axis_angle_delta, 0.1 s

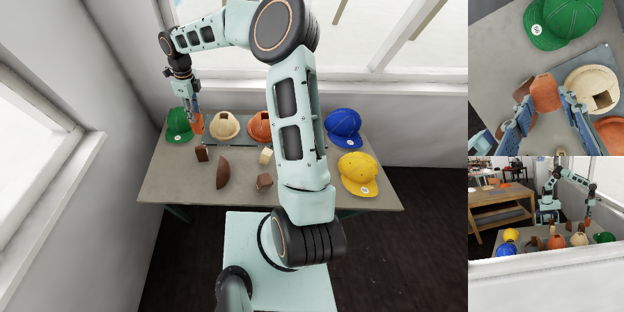R 511 333 241, 1 1 -100, 98 -19 0, 45. Base. Camera -11 138 731, 53 2 -85, 4 -100 0

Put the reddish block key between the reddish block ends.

position: 2.0 -5.6 1.0; rotation: -0.24 -0.01 0.97 2.1; gripper: 3.1
